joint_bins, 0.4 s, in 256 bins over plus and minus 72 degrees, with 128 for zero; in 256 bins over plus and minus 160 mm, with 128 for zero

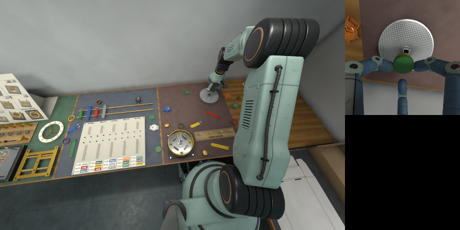R joints 13 41 86 3 45 -87, 541 -129 876, 1 0 -100, 31 95 0, 36, tips 0 -25 132, 23 16 132, -22 13 131. Torso joints 280. Base. Head -6 63. Camera 35 204 1510, 45 -5 -89, -11 -99 0

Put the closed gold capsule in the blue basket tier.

144 134 118 131 133 132 58 128 128 128 128 128 128 128 128 128 128 128 128 128 128 128
